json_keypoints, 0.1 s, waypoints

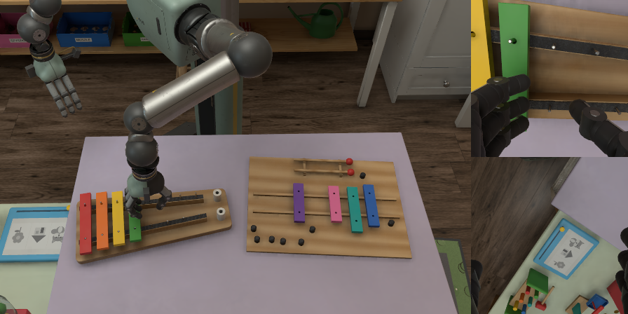R 483 40 204, 0 0 -100, 0 100 0, 126, tips 0 -75 145, 23 74 147, 0 74 147, -23 74 147. L 465 464 100, 6 -2 -100, -87 49 -7, 37, tips 0 28 145, 23 -27 147, 0 -27 146, -23 -27 147. Base. Camera 734 1154 1210, -39 -48 -79, -78 63 1
{"right": {"points": [483.9, 39.9, 324.3, 483.5, -33.3, 204.4, 483.5, 112.8, 204.2], "thumb": [0.0, -75.3, 145.1], "index": [23.0, 73.6, 146.7], "middle": [0.0, 73.6, 146.7], "ring": [-23.0, 73.6, 146.7]}, "left": {"points": [457.0, 466.1, 220.0, 439.8, 477.6, 98.4, 489.4, 449.6, 102.2], "thumb": [0.0, 28.2, 145.2], "index": [23.0, -26.6, 146.6], "middle": [0.0, -26.5, 146.5], "ring": [-23.0, -26.9, 146.9]}, "base": [0.0, 0.0, 0.000]}

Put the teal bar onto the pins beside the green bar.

{"right": {"points": [484.0, 39.7, 324.3, 483.8, -33.4, 204.4, 483.9, 112.7, 204.2]}, "left": {"points": [406.5, 496.3, 217.2, 388.3, 507.9, 95.7, 439.0, 480.5, 99.2], "index": [23.0, -26.4, 146.5], "middle": [0.0, -26.3, 146.4], "ring": [-23.0, -26.4, 146.8]}, "base": [0.1, -0.1, 0.000]}
